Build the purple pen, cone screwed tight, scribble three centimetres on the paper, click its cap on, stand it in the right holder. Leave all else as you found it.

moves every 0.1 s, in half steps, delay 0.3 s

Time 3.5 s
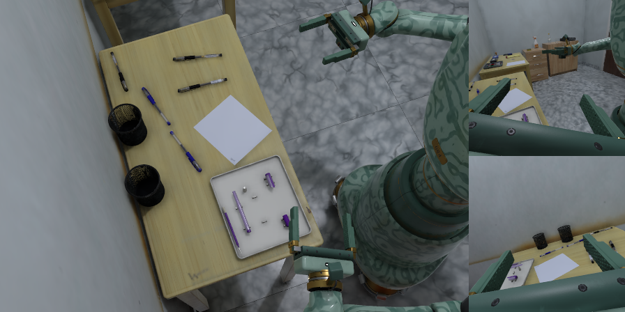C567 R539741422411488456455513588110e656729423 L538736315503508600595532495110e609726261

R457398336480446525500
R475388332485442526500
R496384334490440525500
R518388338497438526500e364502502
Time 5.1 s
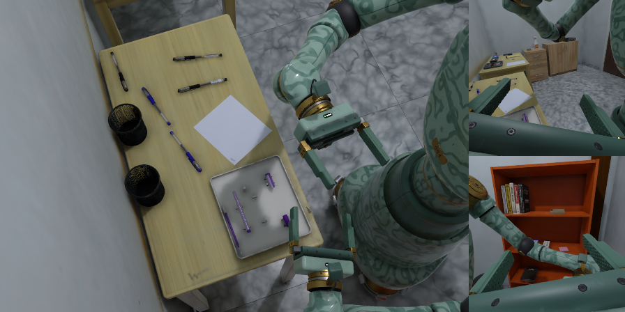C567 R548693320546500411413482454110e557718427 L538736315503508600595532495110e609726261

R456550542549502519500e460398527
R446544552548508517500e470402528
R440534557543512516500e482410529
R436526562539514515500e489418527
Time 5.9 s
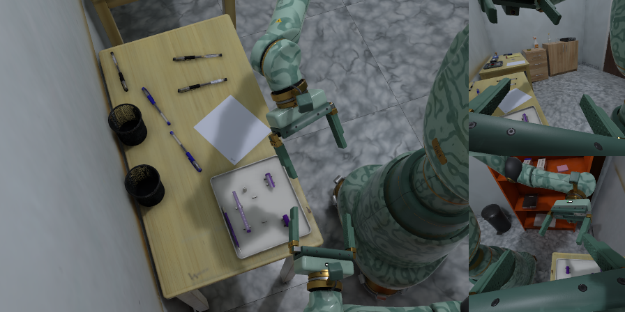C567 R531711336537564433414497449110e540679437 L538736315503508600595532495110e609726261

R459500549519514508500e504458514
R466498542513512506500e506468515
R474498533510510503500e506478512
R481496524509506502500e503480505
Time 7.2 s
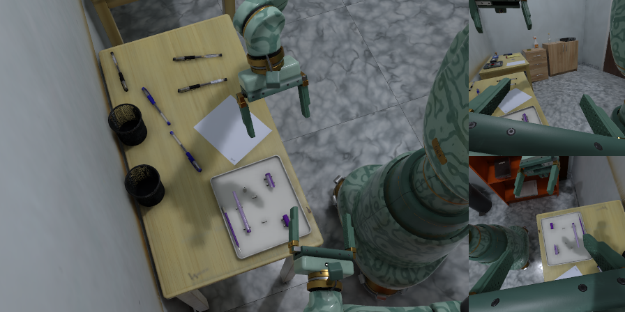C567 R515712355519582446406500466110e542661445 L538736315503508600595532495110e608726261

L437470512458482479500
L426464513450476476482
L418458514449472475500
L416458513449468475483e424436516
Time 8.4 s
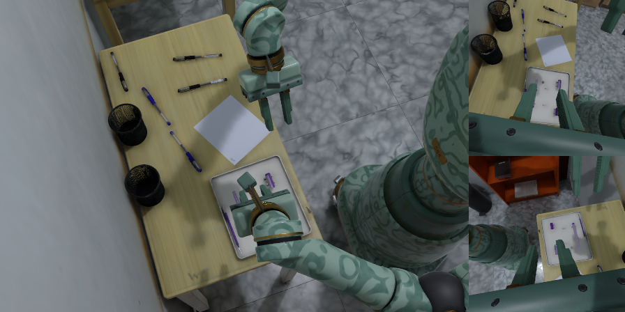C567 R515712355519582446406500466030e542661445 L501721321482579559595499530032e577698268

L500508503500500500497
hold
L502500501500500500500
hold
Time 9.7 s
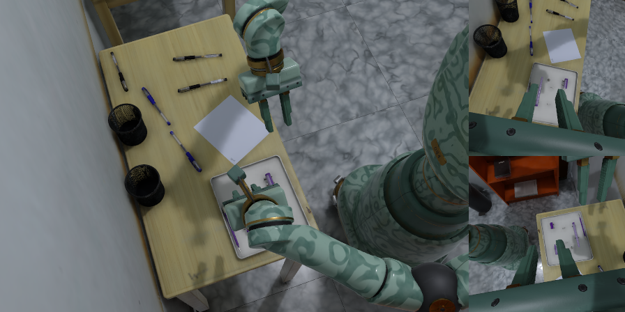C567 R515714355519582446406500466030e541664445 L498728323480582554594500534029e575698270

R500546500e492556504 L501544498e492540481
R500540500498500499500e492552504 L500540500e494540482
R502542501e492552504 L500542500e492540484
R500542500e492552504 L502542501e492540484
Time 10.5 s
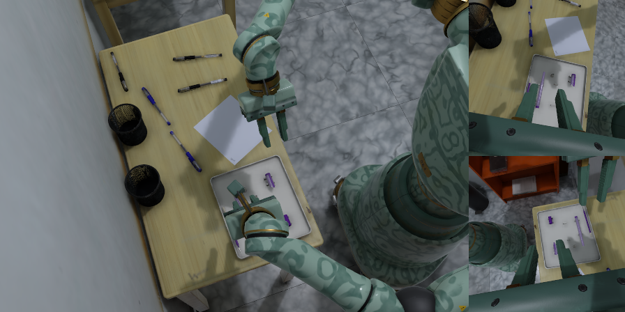C567 R514734355520582446406501466030e538688447 L497747323481582554594499534029e572713262

R500542500e489552504 L502540501e490540484
R500540500e489552504 L502540501e490542484
R500542500e489552504 L500540500e490540484
R502538501e489550504 L501540498e490540484
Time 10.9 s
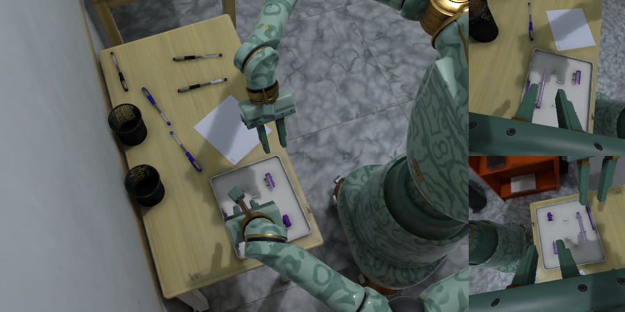C567 R514743355520582446406501466030e536698448 L497756323481582554594499534029e570722259

R503538500e489552504 L501538498e491540483
R503538500e489552504 L502538501e488538483
R502542501e489556504 L502540501e488538483
R502536501e489554504 L502536501e488536480
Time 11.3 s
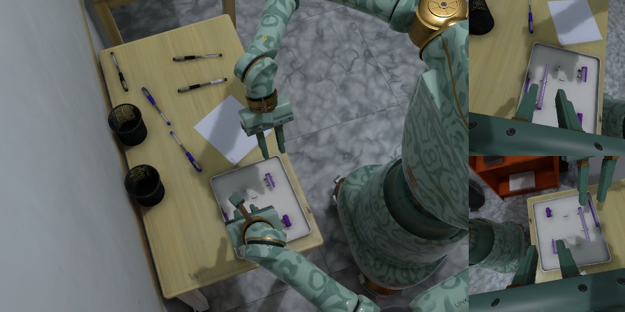C567 R514752355520582446406501466030e534709449 L497765323481582554594499534029e568731255

R503528500499500502500e489550504 L503526500e486532479
R503514500e492536504 L503514500499500502500e490518484
Re497520500 Le495502491
hold
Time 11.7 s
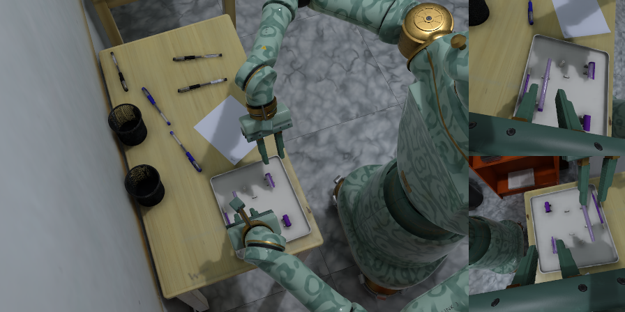C567 R515760355520582446406501466030e532720450 L497773323481582554594499534029e566739251

hold
hold
hold
L499508504
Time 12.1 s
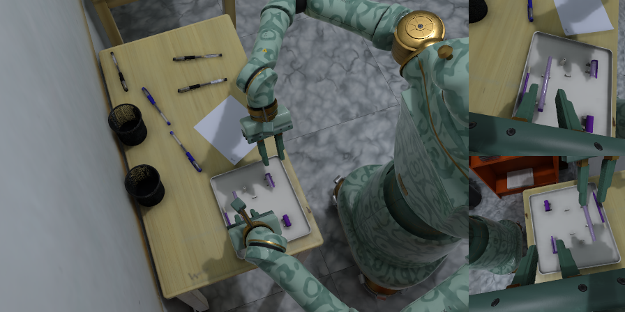C567 R515762355520582446406500466030e531725451 L498775323480582554594500534029e564740249

L497518510
L494532518
L493540522
L493540522500498500500
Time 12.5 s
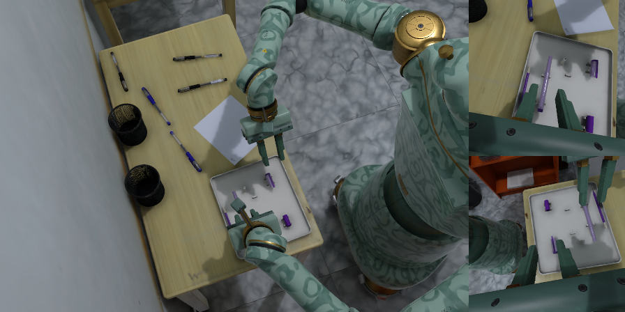C567 R515762355520582446406500466030e531725451 L497775323480582554594500534029e564741249

L494534521
L494522513
L498512509
hold
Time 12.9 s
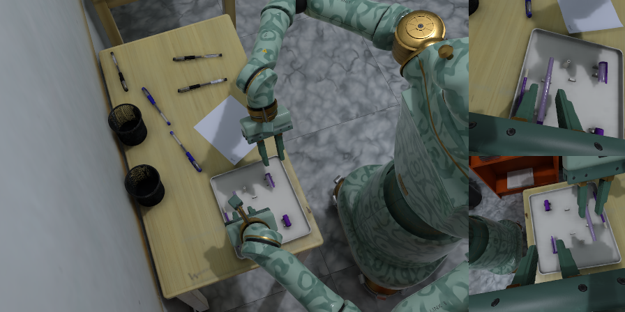C567 R515762355520582446406500466030e530725451 L496783327481582554594500534029e563744254

L500502500
L500500500
L502500501502500501471
L502498501
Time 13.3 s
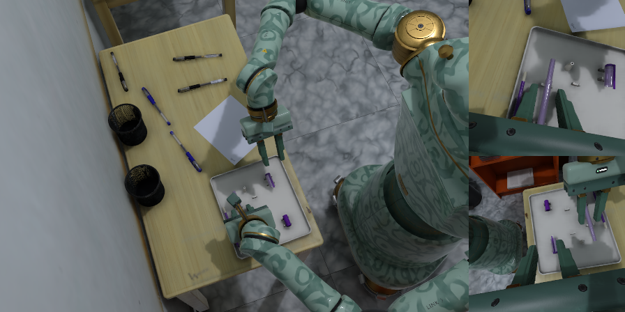C567 R515762355520582446406500466030e530725451 L495787329480582554594500535029e563746256

L500498500500500500500
hold
hold
hold
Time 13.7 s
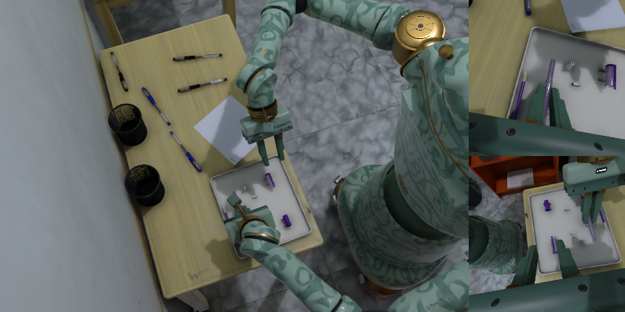C567 R515762355520582446406500466030e530725451 L495787329480582554594500535010e563746256

L503490500
L501480498
L497462495504502501500
R501498498 L492448491512504502500
R503502492 L482430481523506506500
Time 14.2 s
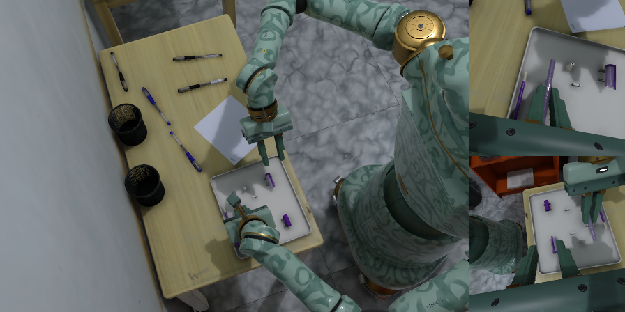C567 R515762355520582446406500466030e530725451 L495786329480582554594500535010e563746256

R506506482 L472418470535508510500
R511512463 L464412459547512514500
R515520443 L457408448558514518500
R520528424 L454406443564516520500
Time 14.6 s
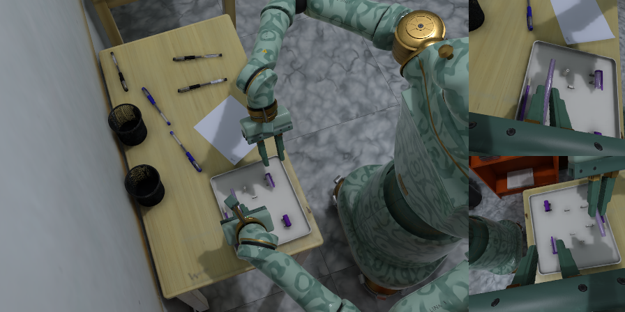C567 R515762355520582446406500466030e530725450 L493776327480577561595499532010e563743253

R524534415499500502500 L454408443562514521500
R524534422 L460416448556510519500
R520528439 L466428455547508514500
R514522460 L476448469534506512500
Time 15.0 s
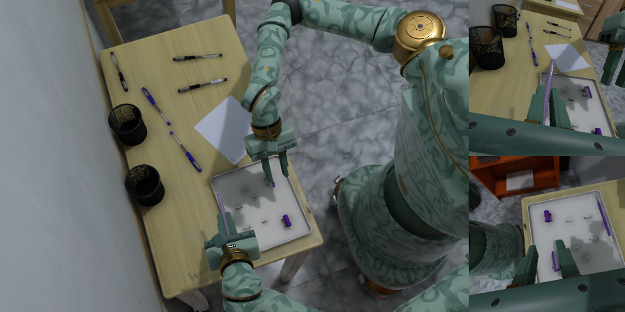C567 R517766344520582446406501466030e526728441 L484757317480546587597499522010e564744252

R507514478 L485468483521504509500
R505506491 L493484492510502503500
L498494499504500501500
hold
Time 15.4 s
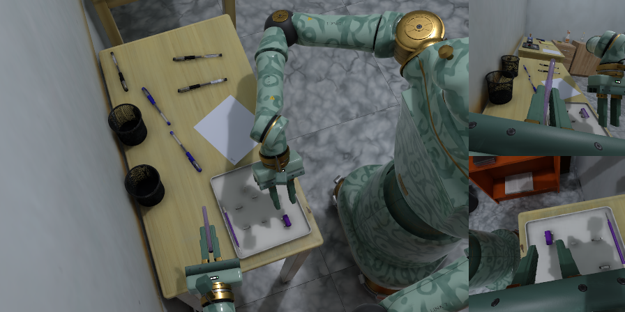C567 R521773330520582446406500466030e522733430 L477742308483512598599504516010e558739258

hold
hold
hold
R502498501
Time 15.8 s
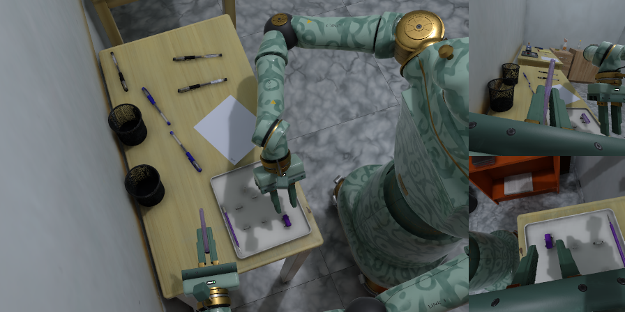C567 R522774329519582446406500466030e522733429 L476740307484507598599505516010e557737260

L502498501
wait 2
L503498500
hold
R501504498
R504512495500502500500
R506526489
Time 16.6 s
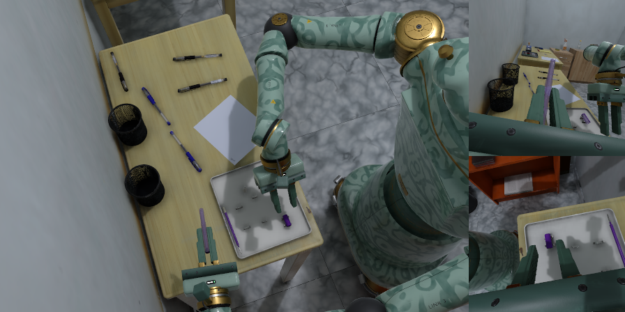C567 R522774329519582446406500466030e522733429 L476740307484507598599505516010e557737260

R506538482500504500500
R507542478
R506538479
R506528482
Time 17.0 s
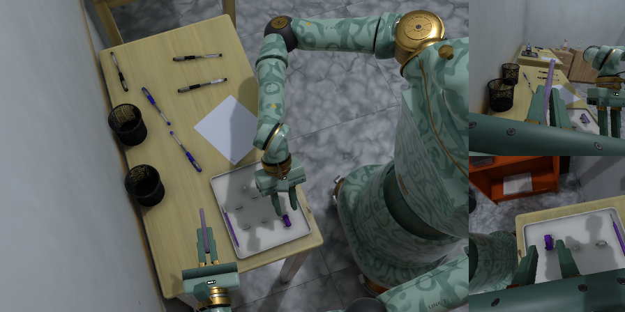C567 R522778328519582446406500467030e522735428 L476740307484507598599505516010e557737260

R504518488
R503508492
hold
hold
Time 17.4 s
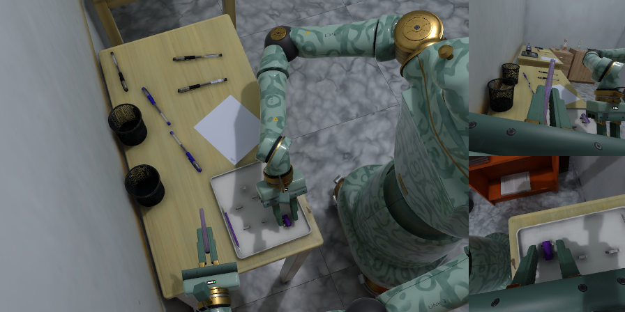C567 R523785323518582446405500468030e523740424 L476740307484507598599505516010e557737260

R502498501498500499470
hold
hold
hold
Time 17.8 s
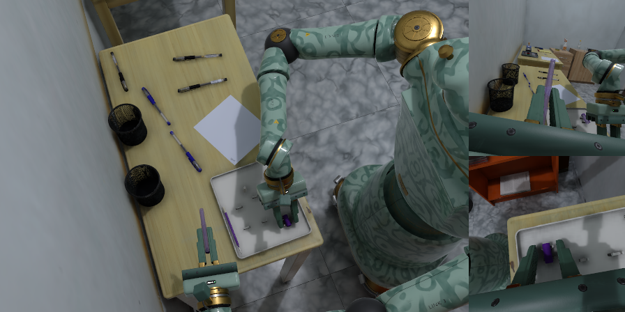C567 R523786323518582446405500468030e523740423 L476740307484507598599505516010e557737260

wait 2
R502490501
R500478500500500503500
R492460501502500507500
R483442502507500511500
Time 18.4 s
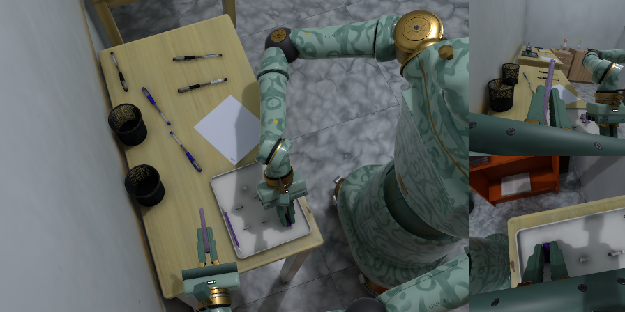C567 R523786323519582446405500468011e523741423 L476740307484507598599505516010e557737260

R467426500512500520500
R452416500516498528500
R434412499521498537500
R424412499525496543500
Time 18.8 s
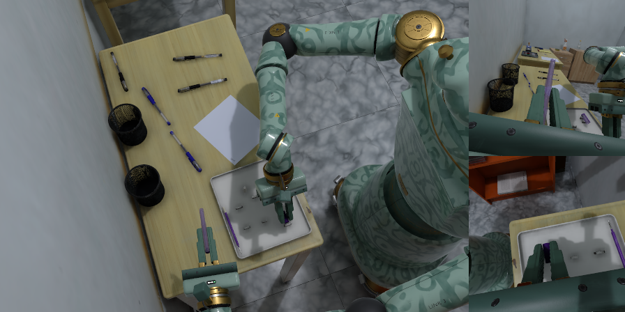C567 R521776323514584448405496468011e521735423 L476740307484507598599505516010e557737260

R420410501529496544500
R418408501532496543500
R419406499534496545500
R419404499535496543500
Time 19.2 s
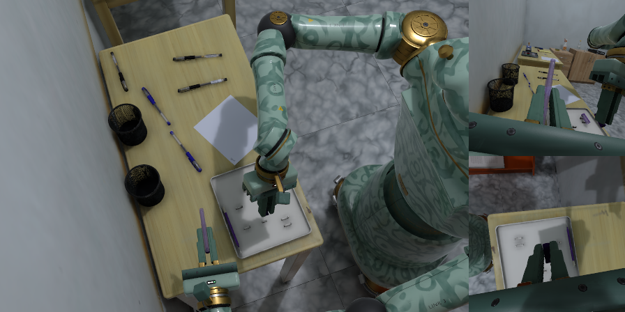C567 R506758323491592462410477463011e518716416 L476740307484507598599505516010e557737260

R419404499536498541500
R423410500536498539500
R433424495532496533500
R446442491526498528500
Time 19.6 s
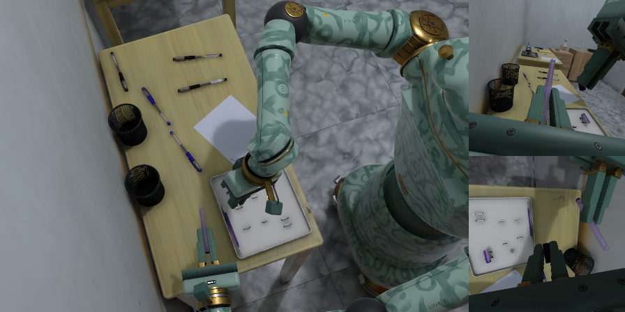C567 R489738323465592484421462453011e521694404 L476740307484507598599505516010e557737260

R464470487518498519500
R481490485511498512500
R492504488505500507500
R497508490
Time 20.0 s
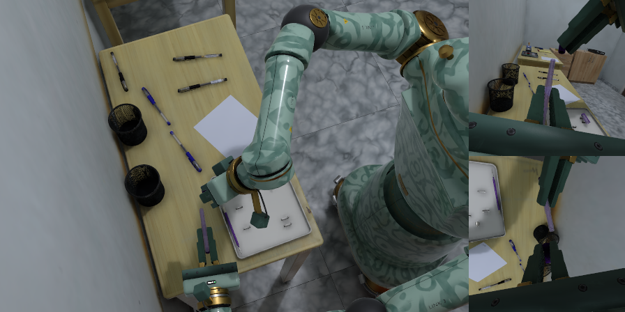C567 R476724322446584502430457443011e528681390 L476740307484507598599505516010e557737260

R501508496
hold
hold
hold
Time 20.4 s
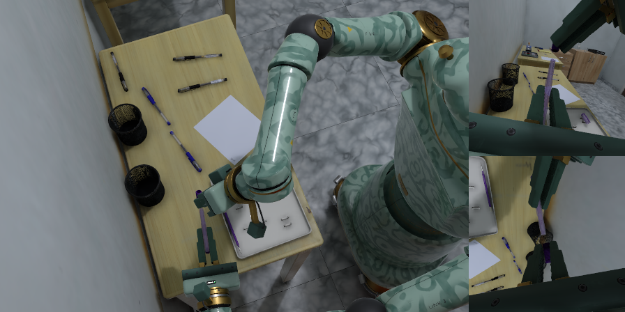C567 R474725319443582505432457441011e529681384 L476740307484507598599505516010e557737260

R501502498
R502506497
R504510495498498499500
R504508495
R501504498
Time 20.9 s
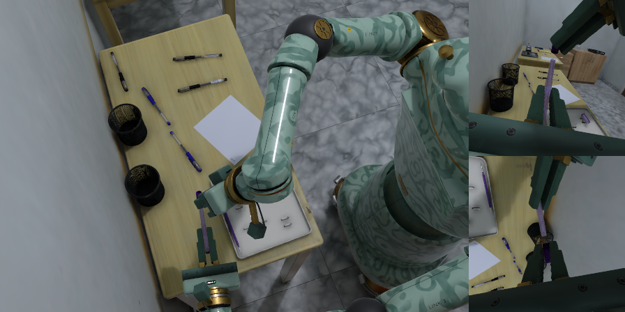C567 R474725319443582505432457441011e529681384 L476740307484507598599505516010e557737260

hold
hold
hold
R501500498
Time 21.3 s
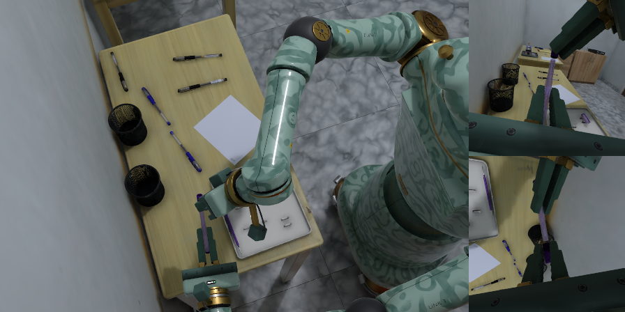C567 R475727318444583504432457441011e529682384 L476740307484507598599505516010e557737260

R501502498497500500500
R501504498
R501504498
R502502497
R501502496
R502502494
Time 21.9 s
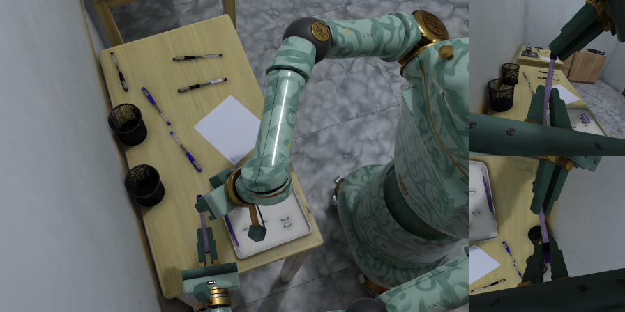C567 R474728318444583503432456441011e529683384 L476740307484507598599505516010e557737260

R502504494
R502498501 L502498501
hold
hold
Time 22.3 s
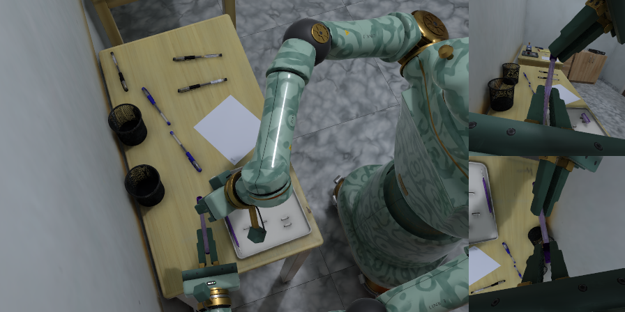C567 R474729317444583503432456441011e529683383 L476740306484507598599505516010e557737260

hold
hold
hold
hold
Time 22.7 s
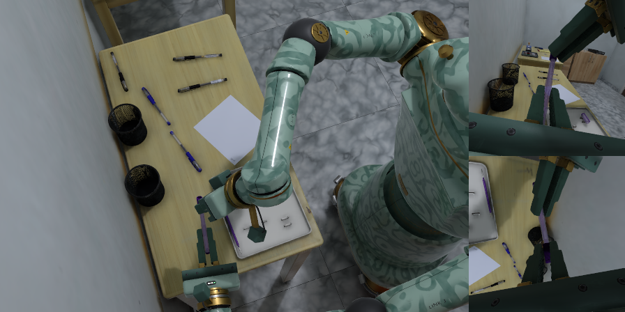C567 R474729318444583503432456441011e529683384 L476740306484507598599505516010e557737260

R503496500
R503498500500502500500
R502500501
R502502501
R503500500
hold
R500500497
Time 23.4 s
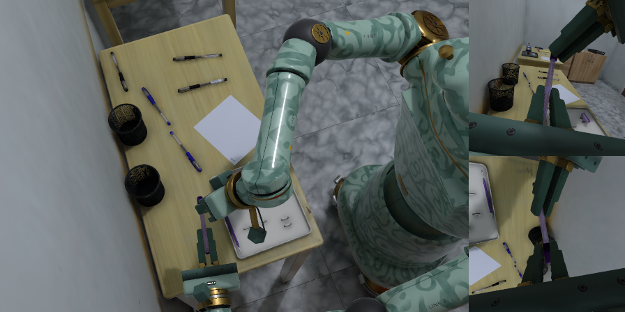C567 R475729317444583503432456442011e529683383 L476740306484507598599505516010e557737260

R501500496
R502502494
R503502500
R502504504
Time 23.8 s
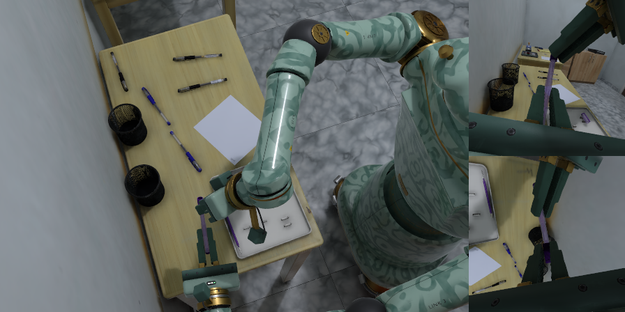C567 R475729317444583503432456442011e529684383 L476740306484507598599505516010e557737260

R503502502
hold
R502500497
R497500498
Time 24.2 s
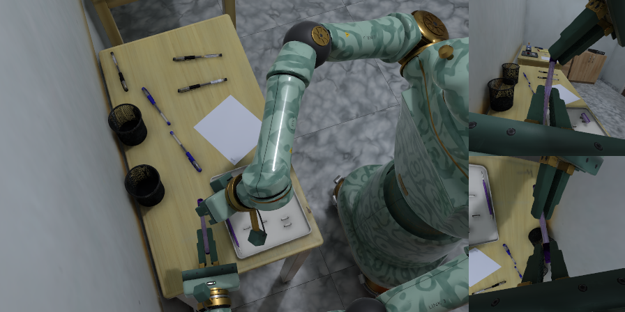C567 R475730317444583503432456442011e529684383 L476740306484507598599505516010e557737260

R498500499
R503500500
R504502498
hold
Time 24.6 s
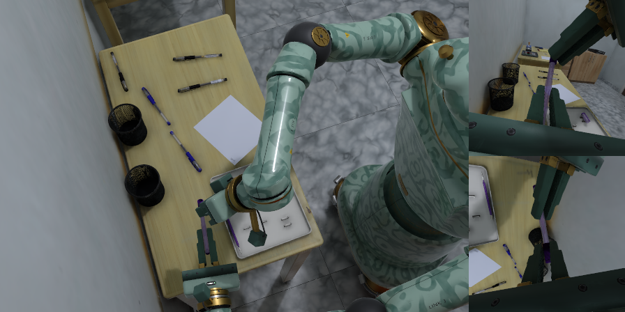C567 R475730316444583503432456442011e529684382 L476740306484507598599505516010e557737260

hold
hold
R504506495
R503512490
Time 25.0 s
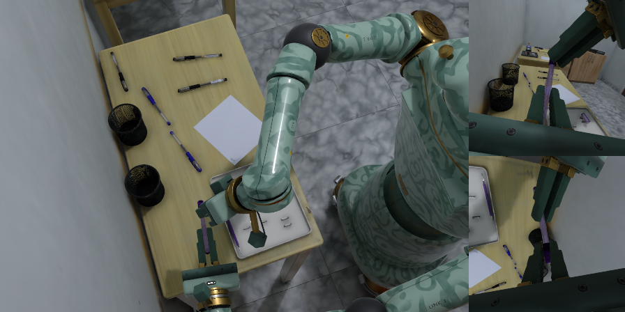C567 R475730316444583503432456442011e529684382 L476740306484507598599505516010e557737260

R503516487
R503514487
R503512490
R503508492
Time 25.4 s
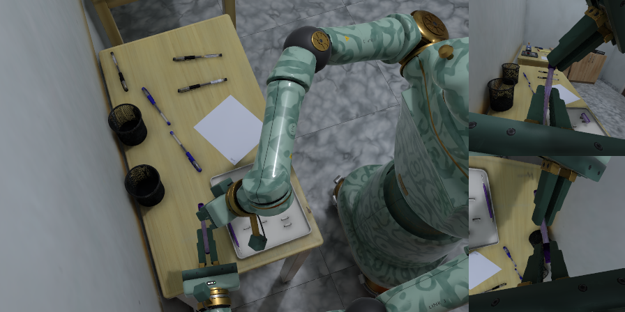C567 R475732314444583503432456442011e529685381 L476740306484507598599505516010e557737260

R502506494
R502502497500498500519
hold
R503498500500500500500
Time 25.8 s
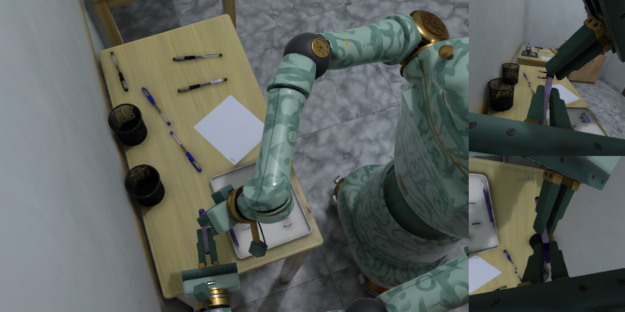C567 R475735312444583504432456442011e529687378 L476740306484507598599505516010e557737260

hold
hold
hold
R503490505
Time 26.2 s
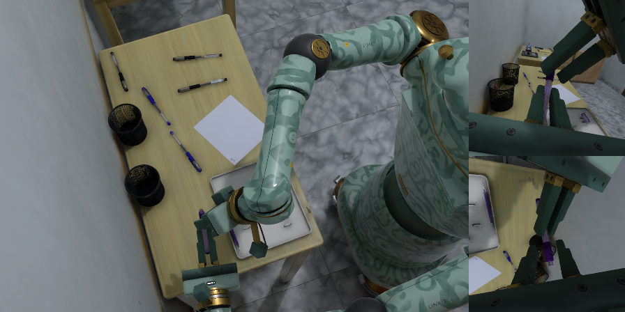C567 R475735312444583503432456441030e529687378 L476740306484507598599505516010e557737260

R506478512
R511456522
R514442527500502500500
R518440532496510499500 L505498494
R518450532488522498497 L505498484
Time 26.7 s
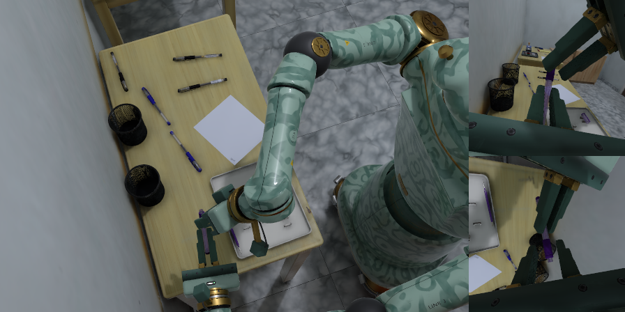C567 R476733313444583503432456441030e529686379 L476740306484507598599505516010e557737260

R516474525480540497500 L508498471
R515502517472556496496 L511498460
R512532507465570495500 L515500446
R512550502461580497497 L518500438
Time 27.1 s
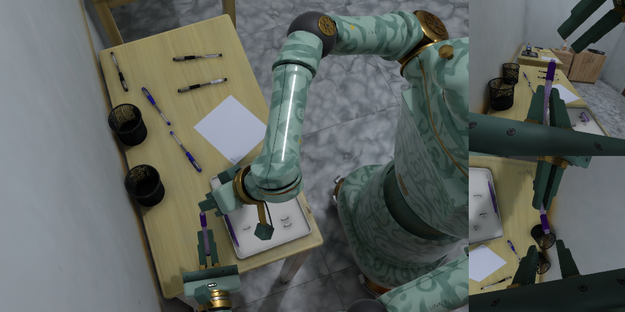C567 R479722319444583504428454448027e531679385 L477740305484507598599505516010e557737259

R510558500460586496500 L518498442
R510558500460586499497 L514496453
R510558500463588501500e486550482 L510498467
R510556500465590503497 L508498481
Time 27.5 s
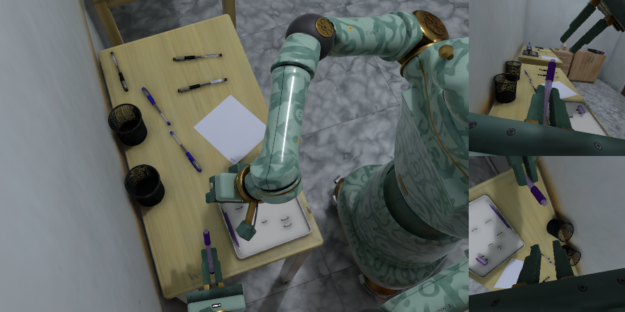C567 R482727321450586510413450499020e529682384 L479740294483507598599505516010e559736255

R510558497466590504500 L505498491
R510556497469590506497
R511556499471592508500
R511556499474592510500
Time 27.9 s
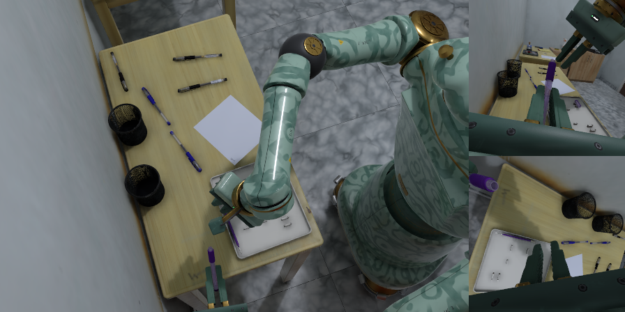C567 R483739321460590517435459563014e527691380 L481740286484507598599505516010e560734253

R510556500476590511500
R510556500477592513496
R510556500480592512500
R511556499483592515495e512536472
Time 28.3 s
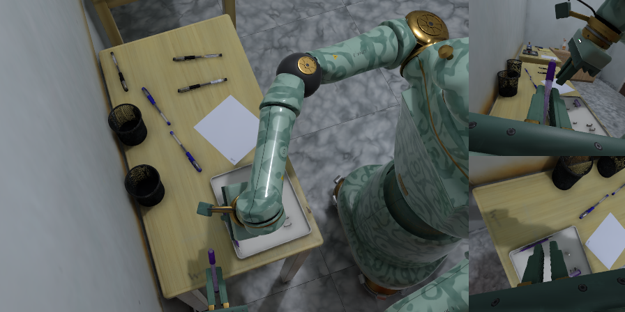C567 R485752320469592524492472596011e526701375 L481740286484507598599505516010e560733253

R510556500485590516500e512534472
R509556502486584517500e511532473
R506558505492570514500e513534480
R503556510494552511500
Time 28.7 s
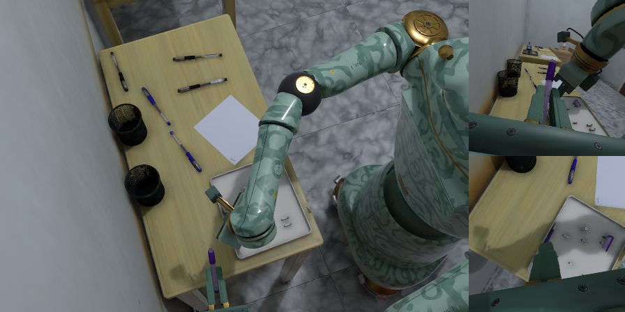C567 R487764320479593530557487581000e528710370 L481740286484507598599505516010e560733253

R500550510497532508500
R497542513496516505500
R497530510499506502500
R497518508
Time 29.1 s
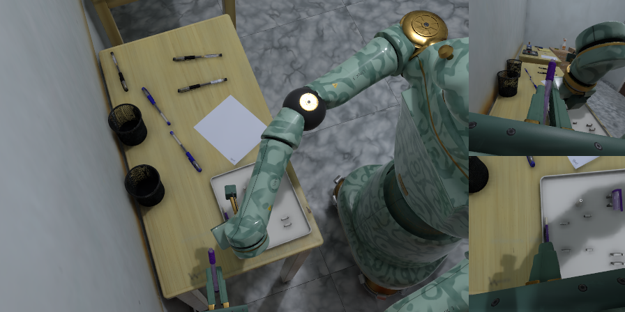C567 R488776321486593535590498543000e530717365 L481740286484507598599505516010e560734253

R500508503500500500500
hold
hold
hold
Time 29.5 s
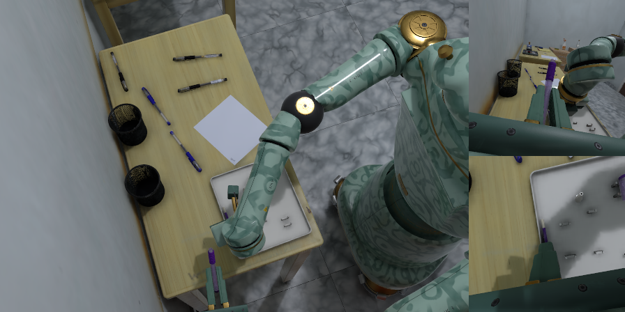C567 R488784324487593535593500536000e530721366 L481740286484507598599505516010e560734253

R503502502500504500500
R505504504500506500500
R505506504500506500500
R502508501
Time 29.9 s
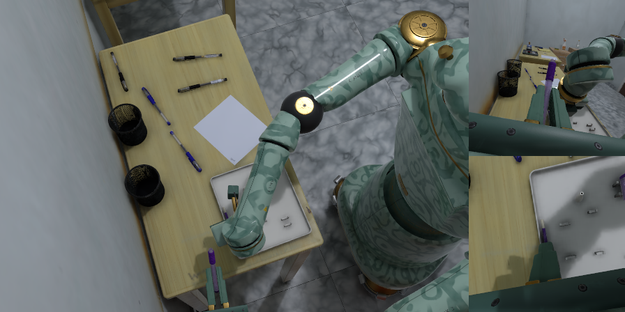C567 R488784324487593535594500535000e529722367 L481740286484507598599505516010e560734253

R503508500
R503508500
hold
R500502500
